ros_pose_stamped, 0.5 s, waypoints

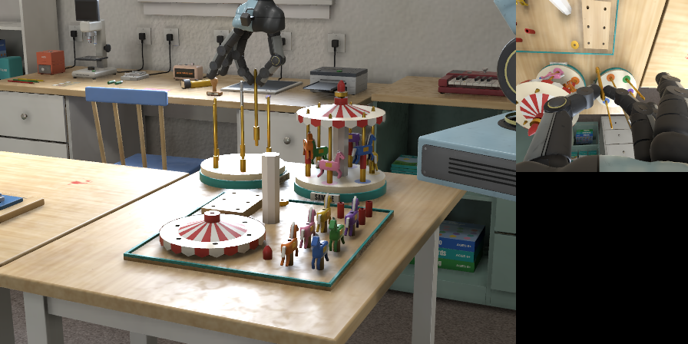R 726 94 294, 8 4 -100, 92 38 9, 2, tips 0 -14 175, 30 99 175, 0 12 177, -30 99 175. Base. Camera -646 1410 575, 70 -67 -26, -70 -72 -1
pose: {position: {x: 0.7263, y: 0.0940, z: 0.2940}, orientation: {x: 0.556, y: 0.830, z: 0.041, w: 0.022}}
gripper: {position: 0.0024}
thumb: {thumb_x: 0.0000, thumb_y: -0.0141, thumb_z: 0.1753}
index: {index_x: 0.0303, index_y: 0.0989, index_z: 0.1748}
middle: {middle_x: 0.0000, middle_y: 0.0115, middle_z: 0.1775}
ring: {ring_x: -0.0303, ring_y: 0.0986, ring_z: 0.1746}
base: {forward: 0.0000, left: 0.0000, turn_left: 0.000}

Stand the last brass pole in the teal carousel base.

pose: {position: {x: 0.7933, y: -0.0127, z: 0.2697}, orientation: {x: 0.605, y: 0.795, z: 0.039, w: 0.028}}
gripper: {position: 0.0000}
thumb: {thumb_x: 0.0000, thumb_y: -0.0046, thumb_z: 0.1712}
index: {index_x: 0.0303, index_y: 0.0975, index_z: 0.1755}
middle: {middle_x: 0.0000, middle_y: -0.0040, middle_z: 0.1704}
ring: {ring_x: -0.0303, ring_y: 0.0944, ring_z: 0.1766}
base: {forward: -0.0002, left: 0.0000, turn_left: 0.000}
